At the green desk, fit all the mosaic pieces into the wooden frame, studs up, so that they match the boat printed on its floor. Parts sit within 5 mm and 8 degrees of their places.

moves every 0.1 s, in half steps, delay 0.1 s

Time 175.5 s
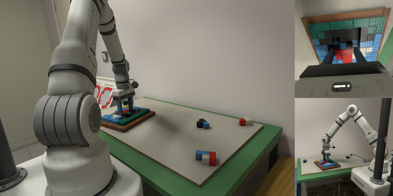C516 R466582472500600500439500421062e460458407

R503462498
R520458489500506500500
R545470479500512500488
R573482467500520500500
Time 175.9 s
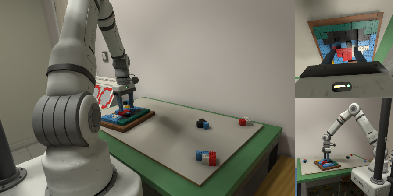C516 R468576471500600500437500422062e461455403

R592488458500524500500
R602494452500526500500
R607498451500528500500
R608500449499528498500
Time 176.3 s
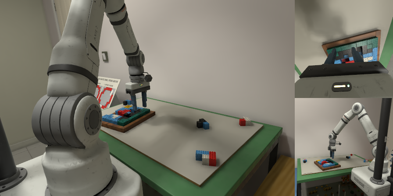C516 R487574462499600501425500434050e468452397

R608498449499528498500
R607500448499528498500
R607500448500528500500
R608500449500528500500
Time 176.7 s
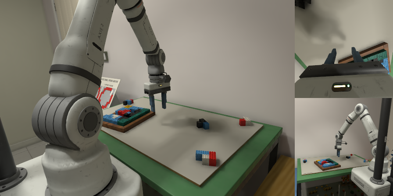C516 R509574451500600500413500451050e478451392

R607500451500528497500
R607500451499530498500
R607502451499528498500
R601506453499526498500
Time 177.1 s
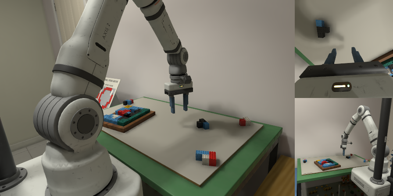C516 R531574441500600501405500470050e487452388

R592512458499524498500
R569516468500520500500
R547522478500514500500
R524514488
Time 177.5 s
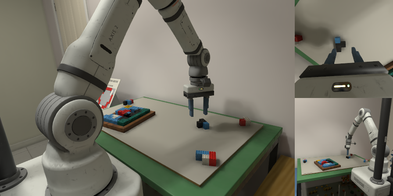C516 R548577433499600501401499485050e497455385

R507506497
hold
R498500501
hold
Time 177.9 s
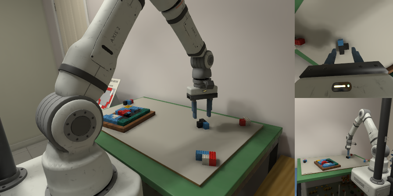C516 R550578432500600500401500486050e500457386

hold
R500512500
R500524500
R500528500500498500500
R500522500
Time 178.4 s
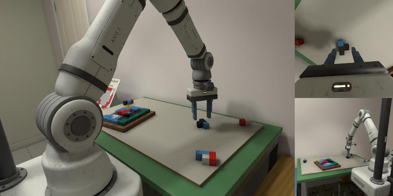C516 R550580432500600500401500486050e501458387

R499514498
R499506498500500500480
R500502500
hold
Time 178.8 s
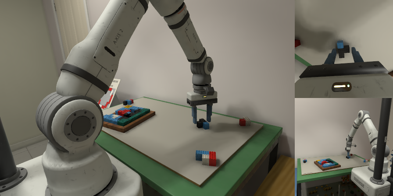C516 R550584432500600500401500485047e502459388

hold
R500496500
R500476500
R496452501502504499490
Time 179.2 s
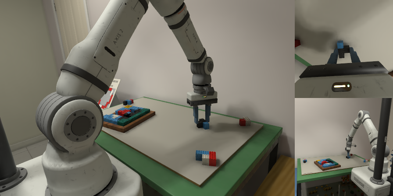C516 R550584432500600500401500485037e502459388

R481440505502516499500
R462446513500532500500
R439460520498550501500
R422472527498564501500
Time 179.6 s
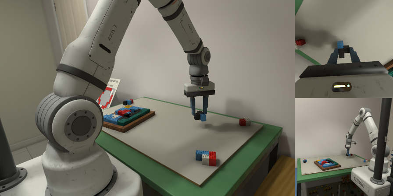C516 R546574433501600501400501496037e496454384

R411484530498574501500
R408492532500576500500
R407500531500578500500
R408500530500578500500
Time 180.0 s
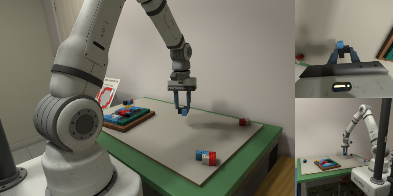C516 R532570439501600500407501538037e486450384

R408500530500578500500
R410500531501578502500
R408500532501578502500
R407498531501578502500
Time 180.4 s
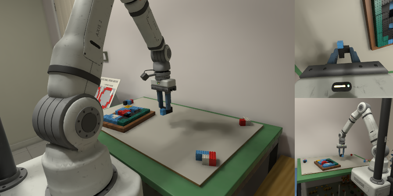C516 R511570446501600500446500584037e477448386

R407498531500578500500
R408500530500578500500
R410500531501578502500
R410502531501576502500
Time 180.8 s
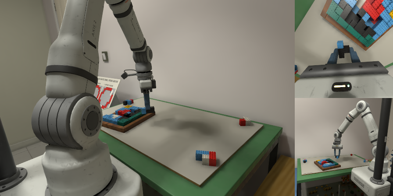C516 R492570452501600500498500600037e469447388

R414506530501572502500
R422510527500566500500
R441516522500552500500
R460518514501536502500
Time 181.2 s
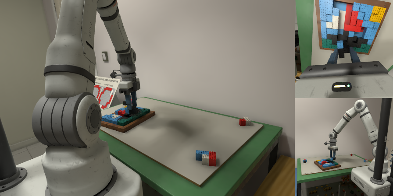C516 R476571458500600500542500591037e463448392

R481514508501518502500
hold
R500500500500502500500
hold
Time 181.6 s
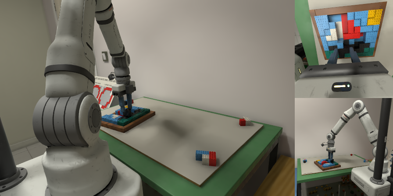C516 R468574461500600501561500580037e461450395

hold
hold
R500504500
R500508500
R499512498
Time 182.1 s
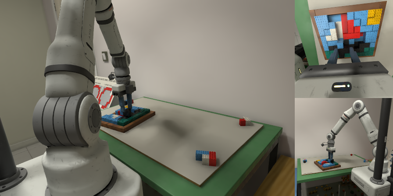C516 R469574461500600501561500579037e461450395

R500512500
R500512500
R500510500
R499512498
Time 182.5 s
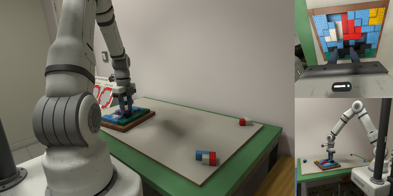C516 R469576461500600501561500579037e461451396

R500512500
R500512500
R500510500500500500510
R500508500500500500505
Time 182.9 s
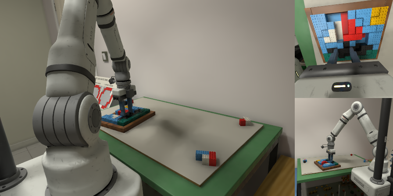C516 R468579461500600500561500579037e461452398

hold
hold
hold
hold
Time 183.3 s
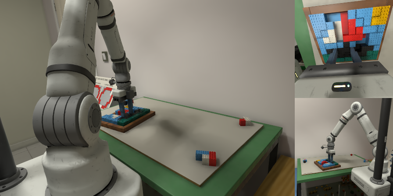C516 R469580461500600500561500579042e461452399

R499490498
R502478496
R513472482500498500500
R530476463500496500508
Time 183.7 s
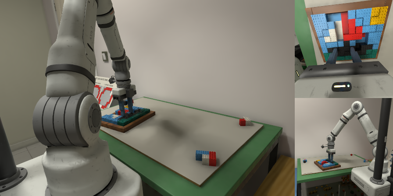C516 R469577460500600501561500579042e461451397

R547482440500494500500
R560488424500492500500
R568492415500490500500
R570496411500490500500
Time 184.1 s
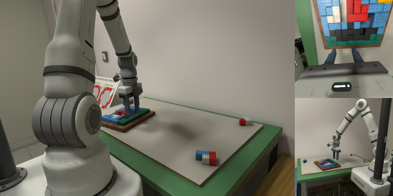C516 R477574450500600501558500582050e464447388

R570498411499490498500
R570500411499490498500
R570500411499490498500
R570500411500490500500
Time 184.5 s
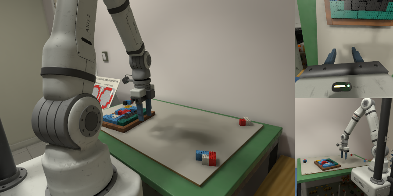C516 R493574429500600501551499586050e469443377

R570500411499490498500
R570500411499490498500
R571500413499490498500
R571500410499490498500
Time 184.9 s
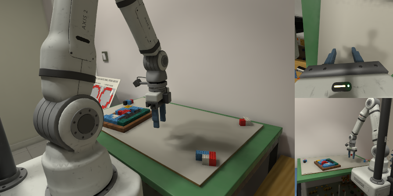C516 R506574413500600501546499589050e472441368

R572500411499490498500
R571500413499490498500
R571500413499490498500
R571502413499490498500
